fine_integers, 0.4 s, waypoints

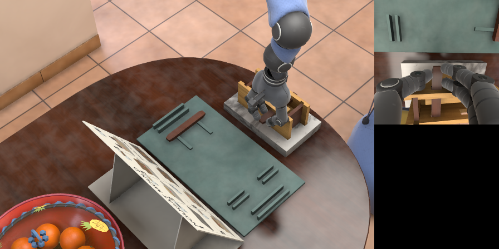R 756 60 110, 2 -11 -99, 30 -95 11, 14, tips 0 -19 176, 15 17 178, -15 20 178. Camera 1317 983 1469, -21 -58 -79, -92 39 -5
75622,5996,10984,29921,4577,94,1448,0,-1853,17640,1517,1664,17823,-1517,2026,17802

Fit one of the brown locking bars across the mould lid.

75630,6014,10974,29918,4579,84,2646,0,-2542,17662,1517,2501,17832,-1517,2649,17804
